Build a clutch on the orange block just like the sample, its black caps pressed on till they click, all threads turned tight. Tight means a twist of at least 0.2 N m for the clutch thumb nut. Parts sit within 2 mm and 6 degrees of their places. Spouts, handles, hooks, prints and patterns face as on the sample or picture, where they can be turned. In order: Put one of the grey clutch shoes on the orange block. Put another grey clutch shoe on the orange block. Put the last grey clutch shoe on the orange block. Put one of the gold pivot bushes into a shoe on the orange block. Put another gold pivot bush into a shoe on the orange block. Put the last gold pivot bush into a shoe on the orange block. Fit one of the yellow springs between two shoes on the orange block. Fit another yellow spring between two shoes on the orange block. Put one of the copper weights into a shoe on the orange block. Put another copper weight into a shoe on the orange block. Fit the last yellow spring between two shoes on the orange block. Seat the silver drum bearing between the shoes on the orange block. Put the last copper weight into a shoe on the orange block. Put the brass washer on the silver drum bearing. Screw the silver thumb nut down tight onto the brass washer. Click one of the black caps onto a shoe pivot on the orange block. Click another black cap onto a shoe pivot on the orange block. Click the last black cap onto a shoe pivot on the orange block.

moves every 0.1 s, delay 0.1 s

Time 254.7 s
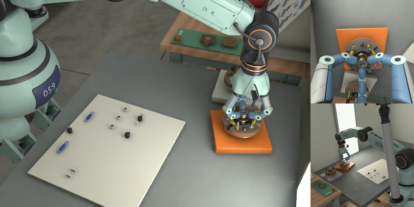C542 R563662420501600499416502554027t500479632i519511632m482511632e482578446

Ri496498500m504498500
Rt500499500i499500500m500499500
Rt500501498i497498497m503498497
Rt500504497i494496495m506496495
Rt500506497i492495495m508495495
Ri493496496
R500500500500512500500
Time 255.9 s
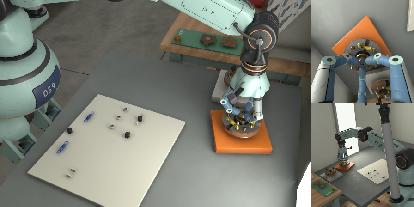C542 R563662420501600499484501599019t500483632i516508632m485509632e482578446

R500500500500555499500
R500500500501555499500
R500501500501555499500
R500501500500556499500
R500500500500556500500
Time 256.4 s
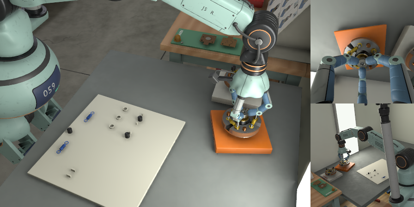C542 R563662420501600498576500565019t500483632i516508632m485509632e482577447

R500500500501555499500
R500501500500556499500
R500501500500556499500
R500501500501555499500
R500501500501555499500
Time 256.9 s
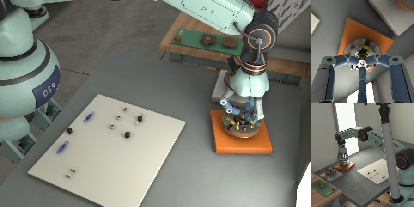C542 R563662420501600499595498468019t500483632i516508632m485509632e482577447

R500501500500555499500
R500501500500555499500
R500501499500555499500
R500501499501556499500
R500500500501555499500
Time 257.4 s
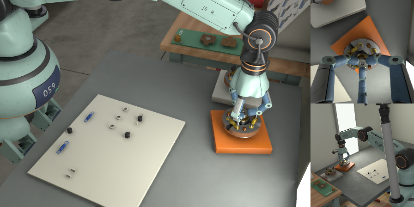C542 R563662420501600499521498402019t500483632i516508632m485509632e482578447

R500501500500555500500
R500501499500555500500t500505497i492497496m505495496
R500500499500555499500
R500500499500555499500
R500500500500556499500
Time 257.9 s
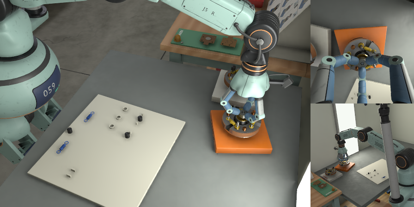C542 R563662420501600499427500431019t500482632i515508632m485509632e483578446

R500501500500556499500
R500501500500555499500
R500500500500543499500
R500500500500521500500
hold
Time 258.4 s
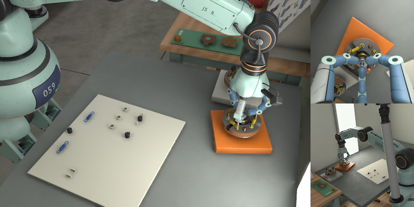C542 R563662420501600499400501505019t500482632i515508632m484509632e482578446

hold
Rt500504497i495498497m504496497
Rt500501499i498499499m502499499
Rt500499500i501501500m499501500
Rt500497500i502501500m498501500
Ri502501500m498501500
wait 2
Ri501501500
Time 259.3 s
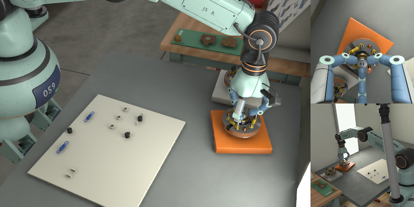C542 R563662420501600499400501505025t500479632i518510632m482510632e483578446

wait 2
R500500500500478500500t500500501m499501501
R500500500500456500500
R500500500500448501500
R500500500500446501500
R500501500500446501500
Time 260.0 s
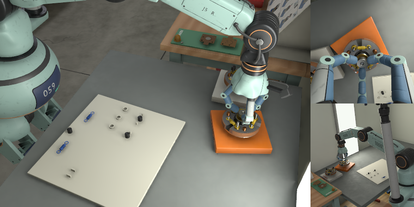C542 R563662420501600499422500438026t500479633i518510632m482511633e483578446

R500500500500446500500
R500500500500447500500
R500500500500447501500
R500500500500447501500
R500500500500447501500
